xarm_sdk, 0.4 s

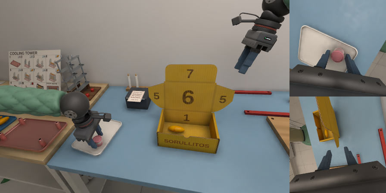R 877 -296 1071, -15 30 -94, 99 7 -13, 40. L 641 218 834, 17 2 -99, -98 -8 -17, 49. Camera 304 -144 1310, 78 30 -55, 30 -95 -9
right.set_servo_cartesian([877.3, -296.1, 1071.4, -172.1, -17.9, 91.6])
right.set_gripper_position(312)
left.set_servo_cartesian([641.2, 217.8, 834.5, -170.2, 0.2, -85.4])
left.set_gripper_position(378)

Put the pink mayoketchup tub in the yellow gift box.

right.set_servo_cartesian([877.2, -296.1, 1071.5, -172.1, -17.9, 91.6])
left.set_servo_cartesian([641.1, 217.8, 832.0, -169.9, 0.1, -85.4])
left.set_gripper_position(332)
